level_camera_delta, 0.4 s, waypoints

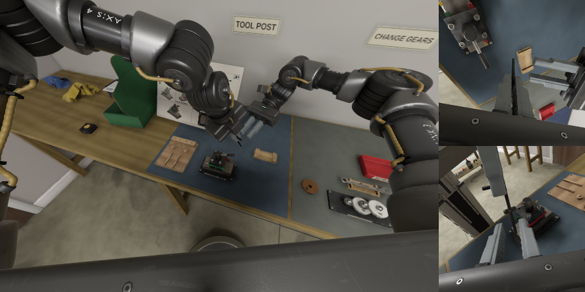R 100 388 371, -65 43 -63, -66 10 75, 22. L 55 358 324, 38 91 20, 67 -41 62, 4. Base. Head -4 51. Camera 559, 0 78 62, 100 0 0

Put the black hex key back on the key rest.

R477515476500499500500 L502501501500497498496 B500500500 E500500
